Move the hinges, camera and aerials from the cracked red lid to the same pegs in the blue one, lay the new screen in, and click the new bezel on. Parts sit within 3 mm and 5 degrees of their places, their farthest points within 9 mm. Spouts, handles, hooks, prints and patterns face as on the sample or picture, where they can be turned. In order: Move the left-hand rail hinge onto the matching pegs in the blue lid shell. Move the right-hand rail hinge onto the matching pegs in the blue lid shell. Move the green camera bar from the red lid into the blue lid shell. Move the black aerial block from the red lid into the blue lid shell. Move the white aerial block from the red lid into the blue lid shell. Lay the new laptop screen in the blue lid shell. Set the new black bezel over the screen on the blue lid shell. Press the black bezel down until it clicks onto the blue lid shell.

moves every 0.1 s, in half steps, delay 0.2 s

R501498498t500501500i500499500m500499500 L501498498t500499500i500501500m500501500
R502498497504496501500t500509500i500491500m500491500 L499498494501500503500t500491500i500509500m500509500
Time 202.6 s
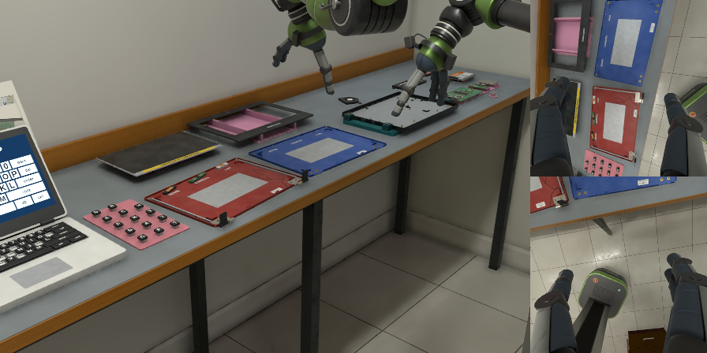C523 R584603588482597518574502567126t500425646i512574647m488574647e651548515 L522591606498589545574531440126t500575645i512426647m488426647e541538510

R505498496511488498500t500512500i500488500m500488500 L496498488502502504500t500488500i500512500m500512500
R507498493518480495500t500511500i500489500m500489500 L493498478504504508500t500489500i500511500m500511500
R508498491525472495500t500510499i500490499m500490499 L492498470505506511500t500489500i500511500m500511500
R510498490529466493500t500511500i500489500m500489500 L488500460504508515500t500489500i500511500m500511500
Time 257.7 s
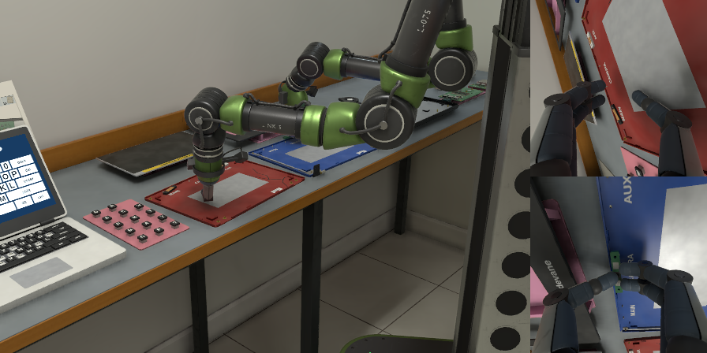C523 R519650667499600502569502428001t500490629i512509630m488509630e610590618 L465644578483565575514576437036t500528646i512474646m488474646e555590523

R500512498
R502512500
R502514500
R502512500
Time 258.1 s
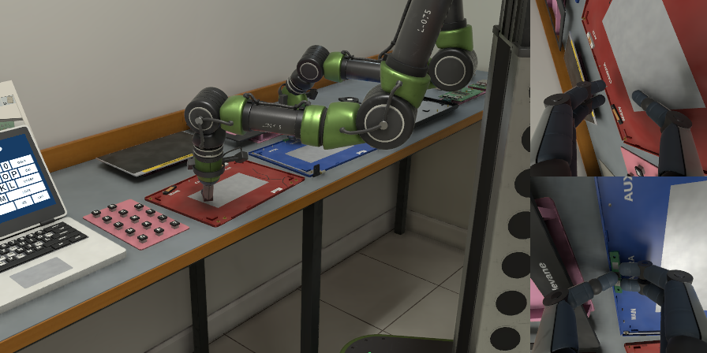C523 R518652666499600502569502428001t500490629i512509630m488509630e610590618 L465644578483565575514576437036t500528646i512474646m488474646e555590523

hold
hold
hold
Rt500502499i500498499m500498499
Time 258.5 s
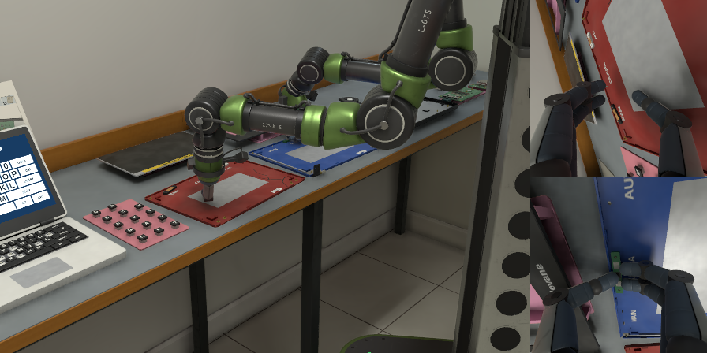C523 R518653666498600502569503428002t500491628i512510630m488510630e610590618 L465644578483564575514576437036t500528646i512474646m488474646e555590523

R504506499t500500501i500499500m500499500
Rt500498501i500501500m500501500
R504504499t500497501i500502500m500502500
R504502501
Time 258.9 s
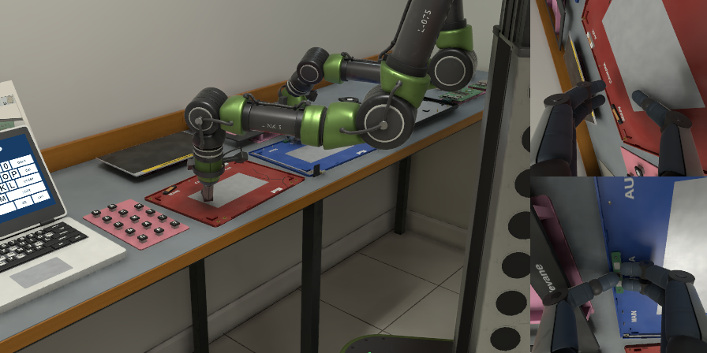C523 R518653666498600502569503428002t500491627i512510631m488510631e610590618 L465644578483565575514576437036t500528646i512474646m488474646e555590523

R502500500
R502496500
R502490500t500497502
R502478500
R502466500
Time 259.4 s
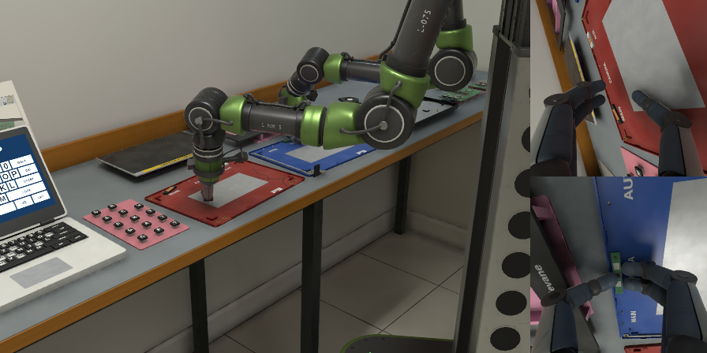C523 R518652666499600502569502428006t500489628i512512631m488512631e610590618 L465644578483565575514576437036t500528646i512474646m488474646e555590523

R502462499
R502464499
R502474499t500499501
hold
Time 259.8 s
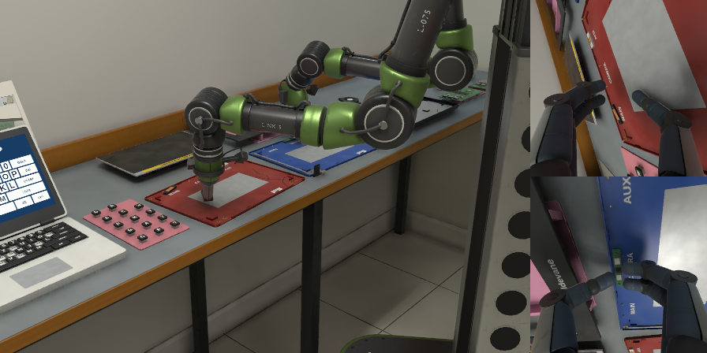C523 R519647667499600502569502428007t500488629i512512631m488512631e611590618 L465644578483565575514576437036t500528646i512474646m488474646e555590523

R500492500
hold
hold
R502498499
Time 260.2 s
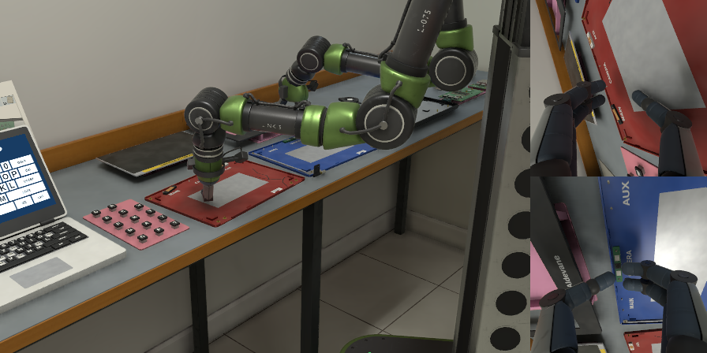C523 R518645667499600502569502428008t500487629i512512631m488512631e610590618 L465644578483565575514576437036t500528646i512474646m488474646e555590523

hold
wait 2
R497474495500498500500 L500492498
R487450485 L500484498
R463442458500494500500 L500472498
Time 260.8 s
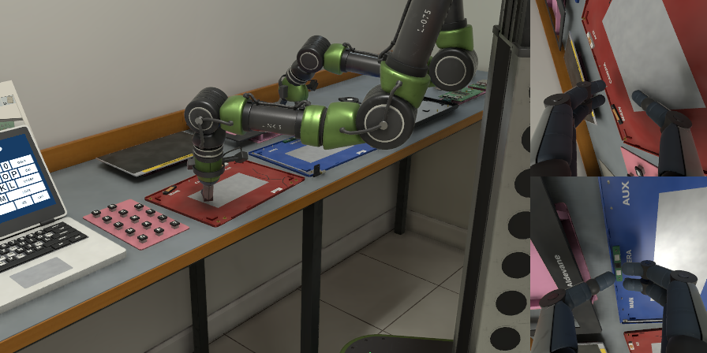C523 R518645666499600502569502428008t500487630i512512631m488512631e611590618 L465644578483565575514576437036t500528646i512474646m488474646e555590523

R439450428500490498500 L499466494
R420466405499488498500 L496466483
R409478396498488500500 L490468471
R406490392498488500500 L485474459
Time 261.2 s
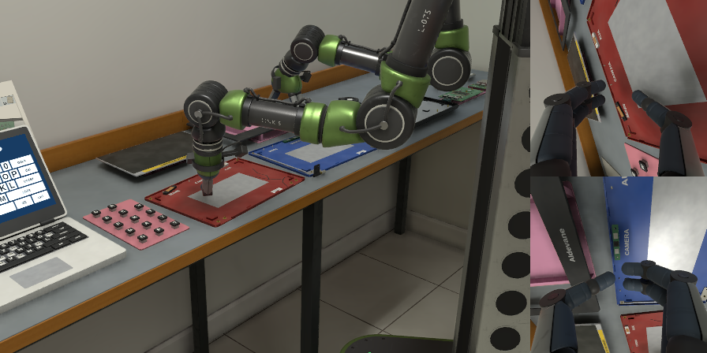C523 R510637657500600502572502431008t500487630i512512631m488512631e606591622 L465639577483565574514576437036t500528646i512474646m488474646e555590523

R407494390498486500500 L482480453
R407498390498486500500 L481486448500502500500
R407500390498486501500 L481488448
R407502390498488501500 L484494453
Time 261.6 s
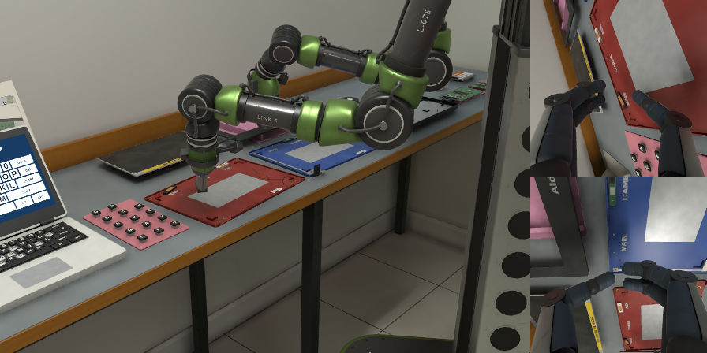C523 R495635640500600502577501437008t500487630i512512631m488512631e594592626 L462636570483565575514576437036t500528646i512474646m488474646e553589522

R407502390500488502500 L487498460
R407502390500488500500 L490506473
R406504392498486500500 L495510485
R406504392498486500500 L497512493
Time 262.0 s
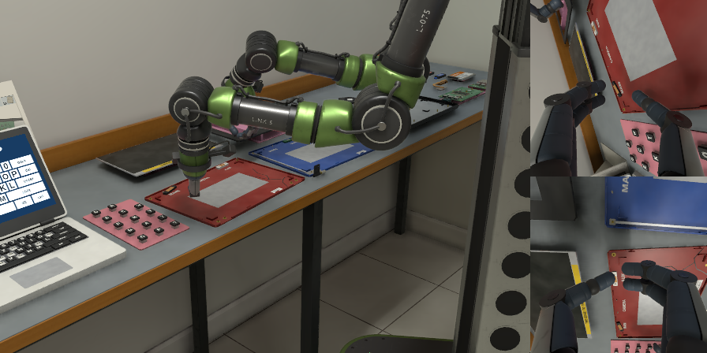C523 R480636623500600502581501442008t500487630i512512631m488512631e579592624 L459635563484565575514576437036t500528646i512474646m488474646e551589520

R406506392498486501500
R406508392498488501500
R406510392498488501500 L502502500
R408516392498488500500
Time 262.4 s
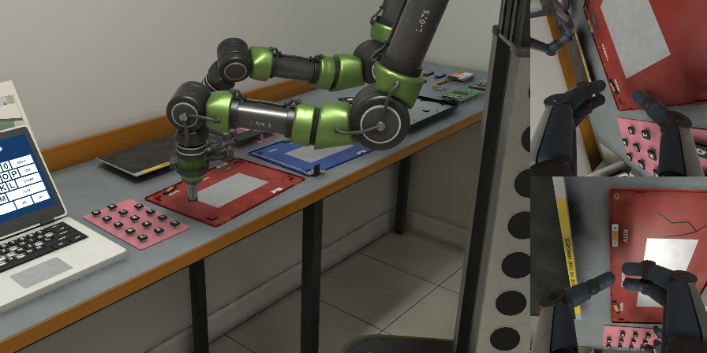C523 R464637605500600501586500448008t500487630i512512631m488512631e563587618 L459637563484565575514576437036t500528646i512474646m488474646e551589520

R411524397498486500500
R428534413500488502500
R445538436500490502500
R470532462
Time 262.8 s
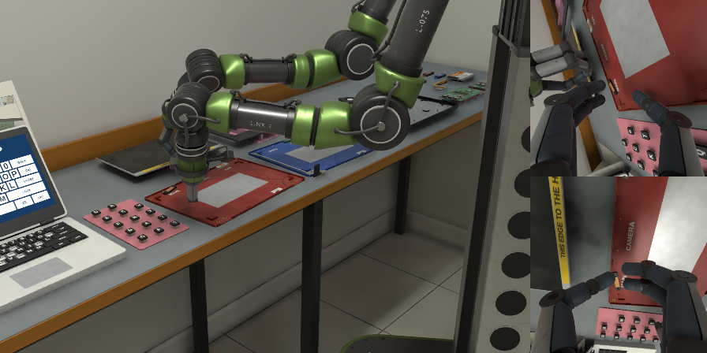C523 R450641589501600501589500454008t500487630i512512631m488512631e546579610 L459637563484565575514576437036t500528646i512474646m488474646e551589520

R486520482
hold
hold
hold
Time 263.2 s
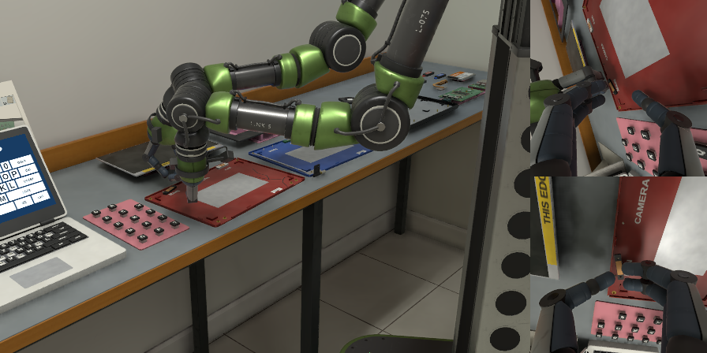C523 R445646584500600501590500457008t500487630i512512631m488512631e541575606 L459637563484565575514576437036t500528646i512474646m488474646e551589520

L502498500
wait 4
R503496503
hold
hold
hold
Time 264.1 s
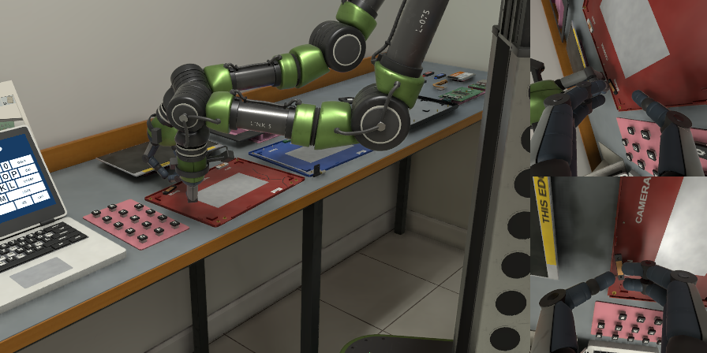C523 R445646584500600501590500457008t500487630i512512631m488512631e541575607 L459637563484565575514576437036t500528646i512474646m488474646e551589520

R506514501498498500500 L504510501
R508528502498496500500 L504522501
R508534502 L506530501
R506530501500496500500 L506530501
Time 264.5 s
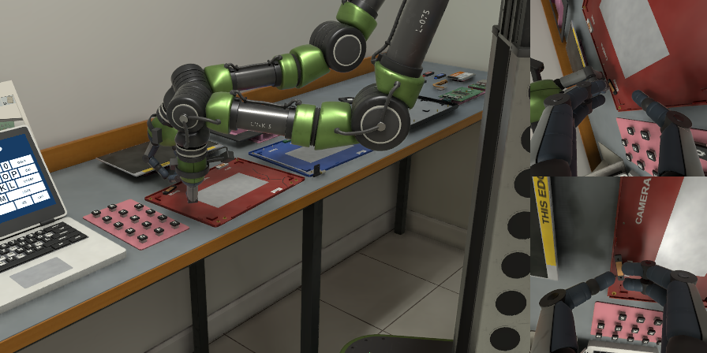C523 R446647584500600500590500457008t500487630i512512631m488512631e541575607 L459639563484565575514576437036t500528646i512474646m488474646e552589520

R504520501 L506524501
R502514500 L504514501
R502506500
L501502502
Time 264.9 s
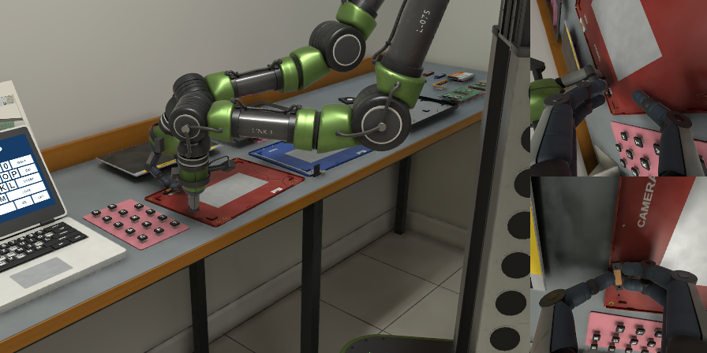C523 R446652584500600500591500459008t500487629i512512631m488512631e541575607 L459643563484565575514576437036t500528646i512474646m488474646e552589520

Rt500499500
hold
Rt500498501
L502498500
Rt500504501i500495500m500495500 L502500500
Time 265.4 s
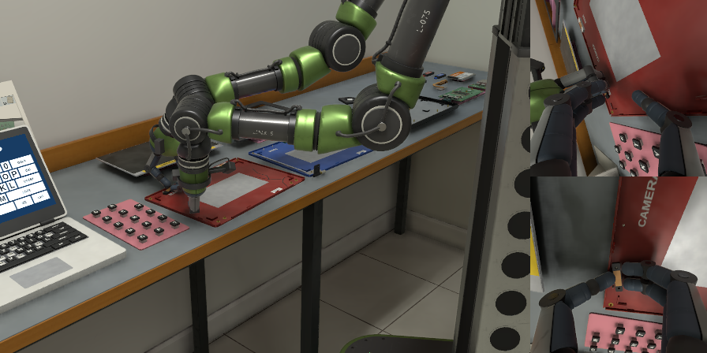C523 R446652584500600500591500459008t500487629i512512631m488512631e541575607 L459643563484565575514576437036t500528646i512474646m488474646e552589520

L502504499
Rt500504500i500495500m500495500 L502508499
Rt500505500i500495500m500500499 L502512500
R502500500t500502499i500498499m500498499 L502514500
Rt500505496i500495497m500495497 L502516500
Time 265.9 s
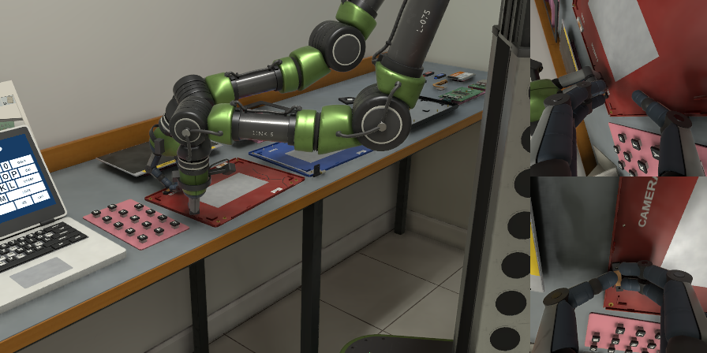C523 R446652584500600500591500459001t500491630i512509632m488509631e541575607 L459644563484565575514576437035t500527646i512474646m488474646e552589520

Rt500508493i500493494m500493496 L501516502
R502500500i500493495m500493496 Lt500505501
R500496500t500510494i500492495 Lt500507501
R500494500 Lt500510502
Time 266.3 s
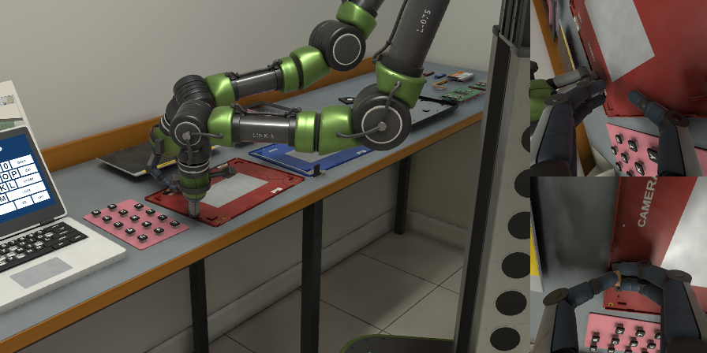C523 R446652584500600500591500459001t500490629i512508631m488509630e541575607 L459646562484565574514576437029t500521644i512474646m488474646e551589520

R500488500 Lt500511502
R502480500m500493497 Lt500513503
R502472500 Lt500514503
R502462500 Lt500515503
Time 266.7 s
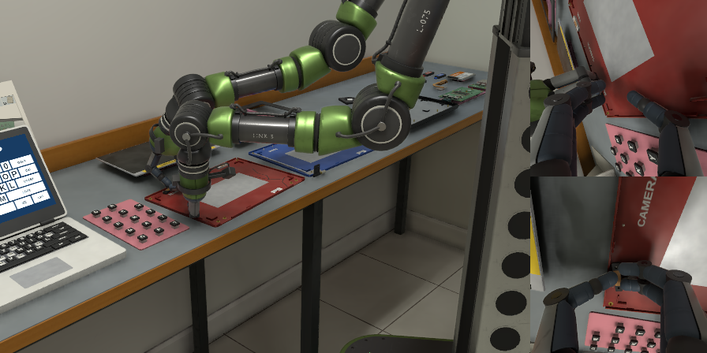C523 R446651584500600500591500459001t500490630i512508631m488509630e541575607 L459646562484565574514576437029t500521643i512474646m488474646e551589520

R501464502 Lt500516504
R501472502 Lt500517504
Lt500518504
Lt500519503
